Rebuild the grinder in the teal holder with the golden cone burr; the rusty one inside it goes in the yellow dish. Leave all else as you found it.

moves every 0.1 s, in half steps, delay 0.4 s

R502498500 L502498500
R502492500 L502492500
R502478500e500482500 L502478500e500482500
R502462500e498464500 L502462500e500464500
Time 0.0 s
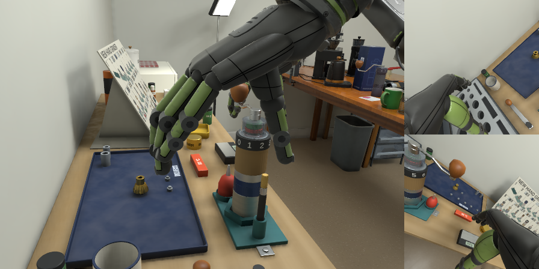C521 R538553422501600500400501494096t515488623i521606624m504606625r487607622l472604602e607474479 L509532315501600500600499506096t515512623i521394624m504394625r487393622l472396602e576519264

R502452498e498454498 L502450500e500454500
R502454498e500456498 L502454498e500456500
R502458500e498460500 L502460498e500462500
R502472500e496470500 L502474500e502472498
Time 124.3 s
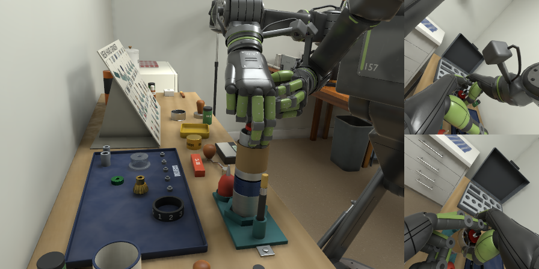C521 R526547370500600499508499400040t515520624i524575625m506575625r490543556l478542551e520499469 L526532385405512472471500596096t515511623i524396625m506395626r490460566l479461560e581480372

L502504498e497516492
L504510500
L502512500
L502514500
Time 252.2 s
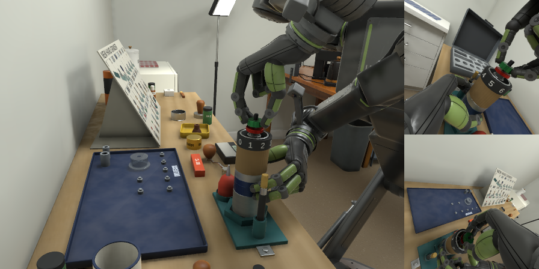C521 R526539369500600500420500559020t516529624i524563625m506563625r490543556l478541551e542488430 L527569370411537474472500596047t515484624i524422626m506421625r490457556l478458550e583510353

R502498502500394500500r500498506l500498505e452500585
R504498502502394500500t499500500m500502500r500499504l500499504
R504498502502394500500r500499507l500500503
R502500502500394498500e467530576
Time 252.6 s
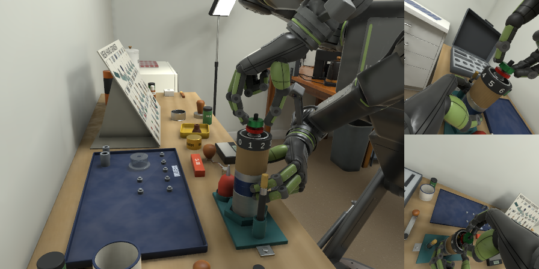C521 R526539369500600500400500502028t516524624i525567625m507567625r490543556l478541551e532484446 L526569370411537474472500596047t515484624i524422626m506421625r490457556l478458550e583510353

R500500502500400498500l500500502e476524565
R500498502500408500500r500500502
R502498502500412500500l500500502
R502500502502414498500
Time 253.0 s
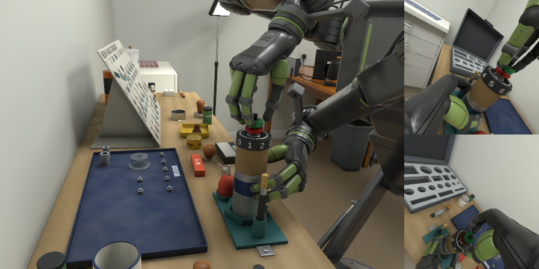C521 R527539369500600501429501430032t515524624i524569625m507571625r490540563l478539556e524488463 L526569370411537474472500596047t515484624i524422626m506421625r490457556l478458550e583510353

R500500502502414498500l501500502e497540488
R502500500500414500500
R504498500500414500500e508532457
R502498502500408500500
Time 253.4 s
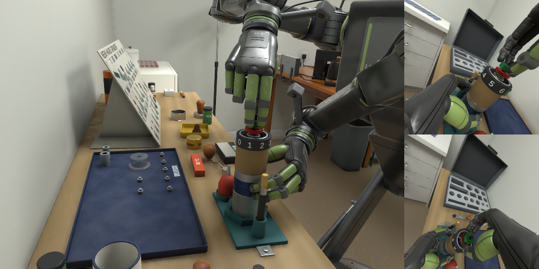C521 R526539370500600501497501400032t515524624i524570625m507571625r490540566l478539558e521495469 L526569370411537474472500596047t515484624i524422626m506421625r490457556l478458550e583510353

R502498502500398500500
R504500502500402500500
R504498500500414500500
R502498502502424502500
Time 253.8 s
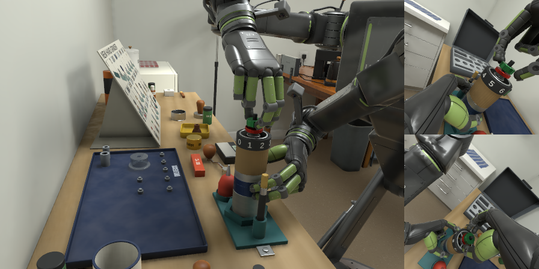C521 R526539370500600501551500414032t515524624i524570625m507571625r490540566l479539559e522502460 L526569370411537474472500596047t515484624i524422626m506421625r490457556l478458550e583510353

R502498502502448502500e555476422
R502498504500476502500
R500496504
hold
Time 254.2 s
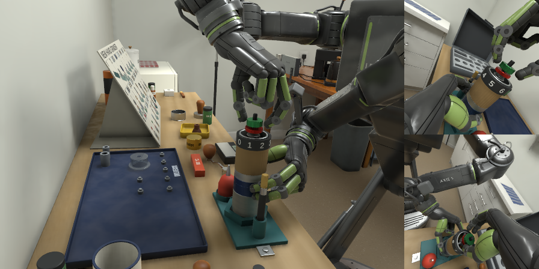C521 R526539370501600500594499465032t515524624i524570625m507571625r490540566l479539559e532502439 L526569370411537474472500596047t515484624i524422626m506421625r490457556l478458550e583510353

Rt500503500i500499500m500497500
Rt500505500i500496501m500495500
Rt500505500m500495500
Rt500501500i500495500m500495500
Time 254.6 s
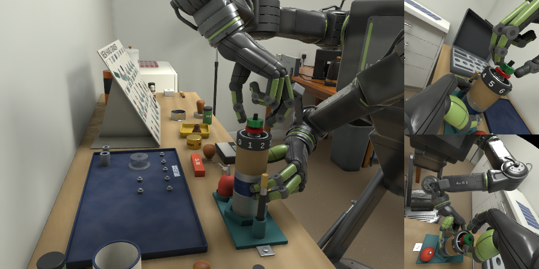C521 R526539370501600500598499482032t515524624i524570625m507571625r490540566l479539559e535500435 L526569370411537474472500596047t515484624i524422626m506421625r490457556l478458550e583510353

Rt500503499i499498499m500499499 Lt501469492
Rt501508498i499497499m500498499r500500498l500500498
R504498504500502500500t501513497i499496499m499496498r500500497
R504498502500522502500t501512497r500500497l501500497
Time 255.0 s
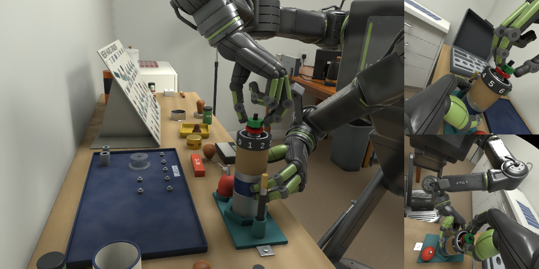C521 R526539370500600500598500481024t515527625i524566626m507566626r490540566l479539559e535499435 L526569370411537474472500596047t515484624i524422626m506421625r490457556l478458550e583510353

R502498502500550502500t501512497i499495499m500493498r500500497
R502500504498568500500r500500497l501500498e448512585
R502500502498584500500r500500497l500500498
R502498502498600500500t501513497r500500497l500500498e460488600
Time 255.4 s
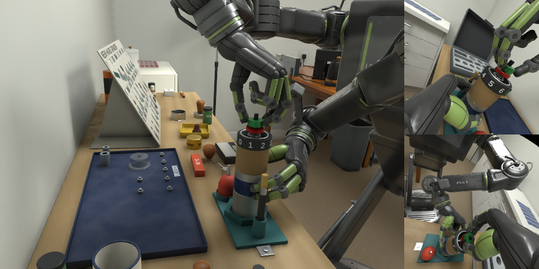C521 R526539370500600500598500479020t515529624i523563625m506565625r490540564l479539558e533500438 L527569370411537474472500596047t515484624i524422626m506421625r490457556l478458550e583510353

R504498500498602500500t501514496i500495498m499492497r500500497l500500498
R504498500498594500500t501516495i500494498l500501498e486456568
R504498500498588500500i499494498m499491497r500501498l500501498
R502498500498584500500t502516495
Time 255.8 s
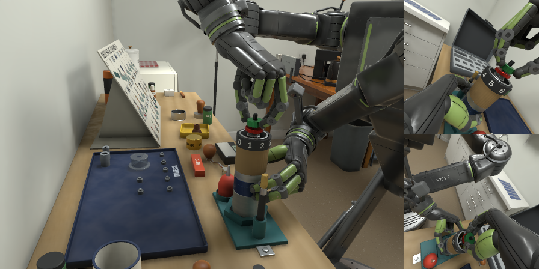C521 R526539370499600501565501424020t515529624i523562625m507565625r490540560l479540554e523500458 L526569370411537474472500596047t515484624i524422626m506421625r490457556l478458550e584510353

R502498500498582500500r499501499l500501499e513436509
R502496498498584500500r499501499l500501499
R502496498500584500500
R502498498500586500500e514484462
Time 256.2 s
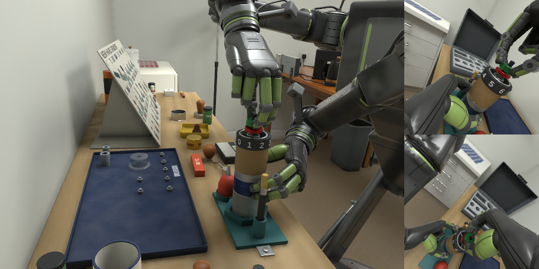C521 R526539370500600500512501401019t515530624i524562625m506565625r491541558l479541552e522490469 L526569370411537474472500596047t514484624i524422626m506421625r490457556l478458550e583510353

R502496498498596500500r500502499
R502496500498606500500
R502496500498610500500
R502496498498610500500
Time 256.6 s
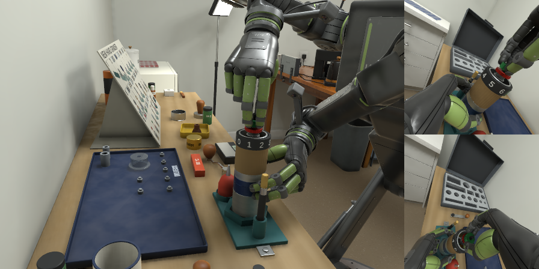C521 R526539370500600501453501412019t515530624i523562625m506565625r490542557l478542551e526479465 L526569370411537474472500596047t514484624i524422626m506421625r490457556l478458550e583510353

R502496500500610500500
R502496502500610500500e542538412
R502496502500608502500e540558416
R500498504500604502500
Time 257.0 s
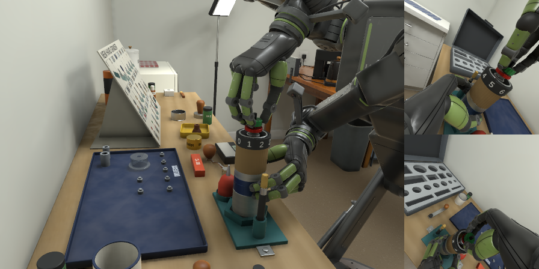C521 R526539369500600500405500470019t515530624i523562625m506565625r490543556l478542551e533477448 L526569370411537474472500596047t514484624i524422626m506421625r490457556l478458550e583510353

R503498506500568500500t500515496m500490496
R502498504500526500500
R500498504 Lt503469492
hold
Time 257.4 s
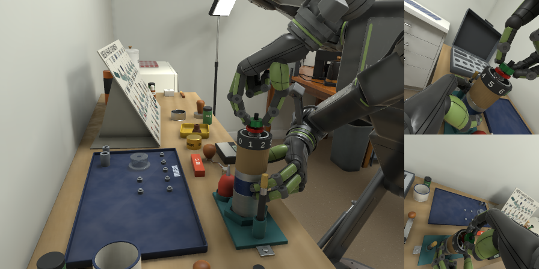C521 R526539369500600500413500549019t515530624i523562625m506565626r490543556l478542551e542486431 L527569370411537474472500596047t514484624i524422626m506421625r490457556l478458550e583510353

hold
hold
R500496502500492500500t500509498i499497499m500495498
R500496502500476500500t500501500i500499500m500499500
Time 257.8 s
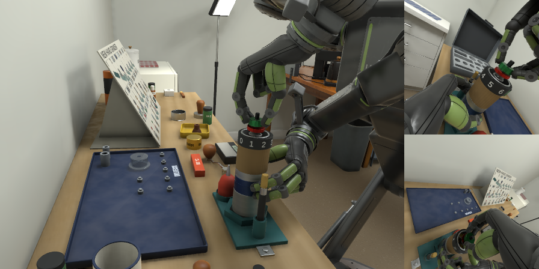C521 R526539369500600500425500566019t515530624i523562625m506565625r490543556l478542551e544487428 L527569370411537474472500596047t514484624i524422626m506422625r490457556l478458550e583510353

R502496502500444500500t500498500i500502500m500502500
R502496502500412500500t499497500i500504500m500504500
R502496504500396500500t499495500i500506500m500505500r500499502l500499501
R502498504500394500500i500505500m500503500r500497503l500499503
